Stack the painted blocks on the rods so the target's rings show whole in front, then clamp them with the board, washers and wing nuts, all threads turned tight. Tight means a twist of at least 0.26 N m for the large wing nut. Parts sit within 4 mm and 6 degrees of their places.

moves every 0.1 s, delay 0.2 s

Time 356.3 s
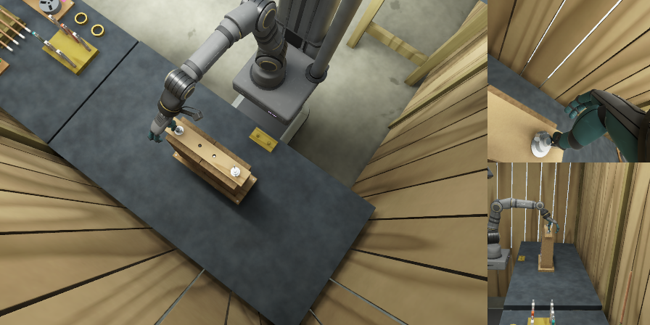C578 R437740326500600500422500437038t513516604i518567605m504566605e507700404

R495501502t485467493i500512500m500513500
R495502499t486460489i500516500m500517500
R497502497t488458484i500514499m500517500
R500501496t490461482i500510499
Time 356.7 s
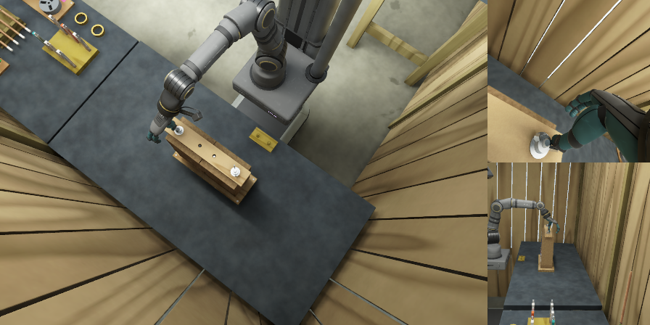C578 R437740325500600500422500437054t511508605i518575606m504575605e505700404

R503498496t493463480i500506499
R505491497t495465480
R506482498t498465480
R510472504501500500500t501466481
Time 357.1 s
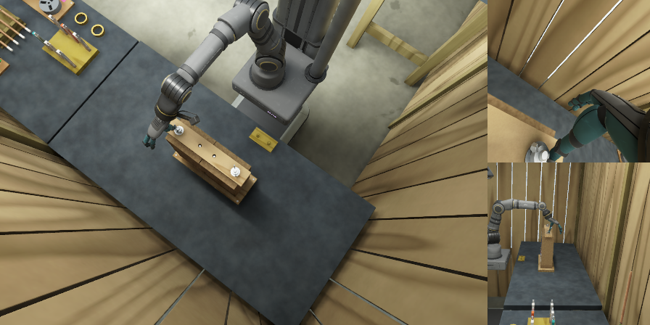C578 R435740322500600500422499437079t504497604i518589604m504589605e503701403

R517465513501501500500t504466481
R526462528t507477488
R530466538502501500500t507510507
R532472543502501499500t506516510
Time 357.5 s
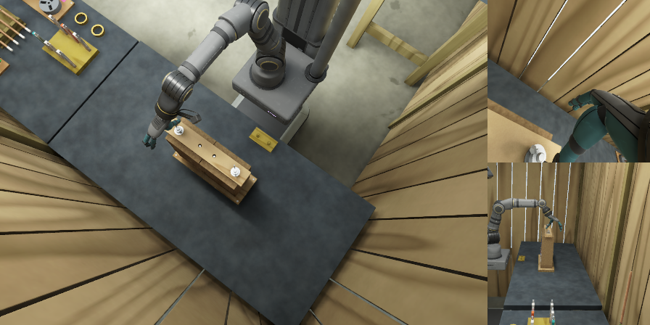C578 R439732324499600500422499437081t505472593i518588605m504589605e507700403

R531478542501499499500t504516508
R523485532t502510505
R513490521499499499500t501505502
R505495510
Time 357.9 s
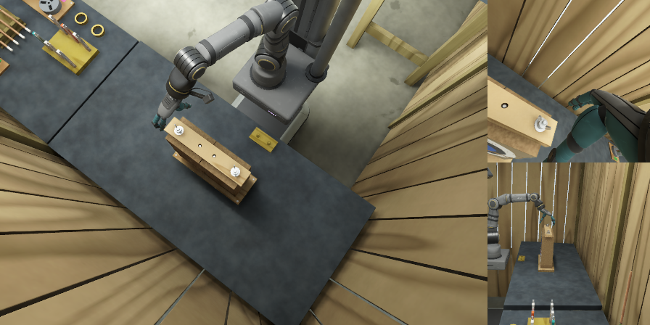C578 R448724336499600501422500437081t512486602i518588605m504589605e529699399

hold
hold
hold
hold
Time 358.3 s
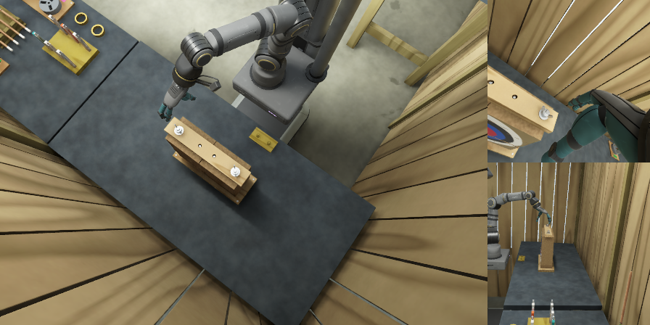C578 R451722340500600500422500437081t513489603i518588605m504589605e532699398

hold
hold
hold
hold
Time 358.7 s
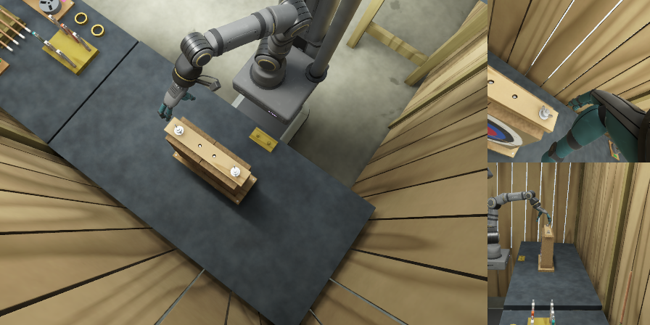C578 R451722340500600500422500437081t513489603i518588605m504589605e532699398

hold
hold
hold
hold
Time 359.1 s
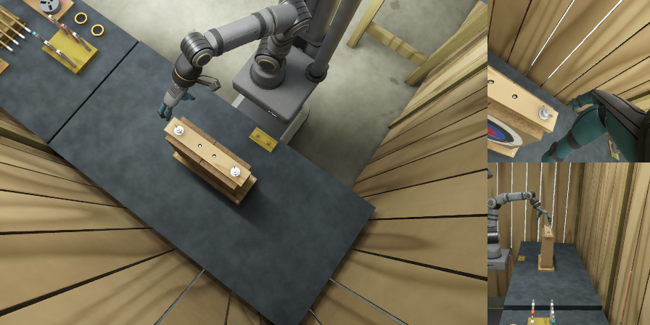C578 R451722340500600500422500437081t513489603i518588605m504589605e532699398

done
